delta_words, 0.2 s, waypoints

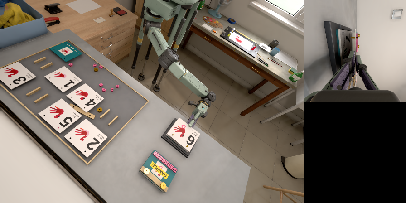R 416 711 366, -59 14 -80, -8 -99 -12, 1. Base. Camera 1554, 21 80 55, 97 -26 0

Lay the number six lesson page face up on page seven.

R down 14 tipaway 0 close 1 B500500500
